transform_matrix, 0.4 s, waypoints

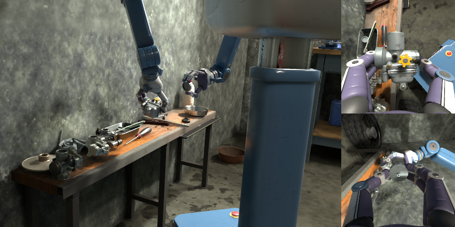R 425 68 252, -51 84 -18, -10 15 98, 33, tips 0 -26 145, 12 23 146, -12 24 146. L 406 215 179, 50 -23 -83, -67 -71 -20, 65, tips 0 48 145, 12 -34 146, -12 -33 146. Camera -862 554 460, 93 -30 -23, -30 -95 5
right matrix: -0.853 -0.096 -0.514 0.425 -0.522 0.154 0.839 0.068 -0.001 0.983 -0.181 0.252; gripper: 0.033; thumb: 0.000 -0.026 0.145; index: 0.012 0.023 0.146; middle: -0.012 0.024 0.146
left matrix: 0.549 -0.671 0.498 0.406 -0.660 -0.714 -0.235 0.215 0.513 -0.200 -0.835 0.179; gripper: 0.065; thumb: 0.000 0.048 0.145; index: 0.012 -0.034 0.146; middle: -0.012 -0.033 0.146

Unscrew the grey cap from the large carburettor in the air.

right matrix: -0.854 0.242 -0.461 0.377 -0.471 0.017 0.882 0.085 0.221 0.970 0.099 0.270; gripper: 0.018; thumb: 0.000 0.000 0.134; index: 0.012 0.003 0.139; middle: -0.012 0.004 0.139
left matrix: 0.856 -0.382 0.350 0.375 -0.444 -0.889 0.116 0.332 0.267 -0.254 -0.930 0.175; gripper: 0.050; thumb: 0.000 0.016 0.139; index: 0.012 -0.017 0.145; middle: -0.012 -0.013 0.143
